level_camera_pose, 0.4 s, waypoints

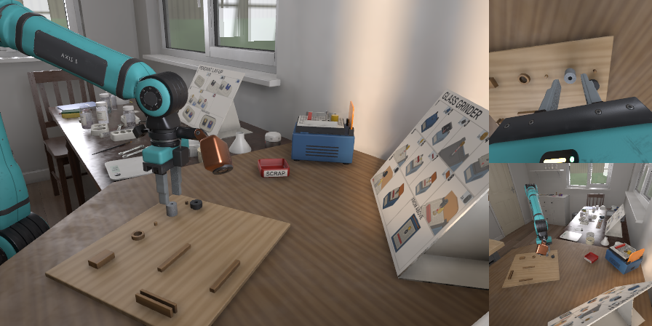R -168 355 724, 0 100 0, 38 0 93, 40. Base. Camera 414, 0 36 93, 100 0 0
R458589431500600500538500593040 B500500500

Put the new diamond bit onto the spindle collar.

R458596431
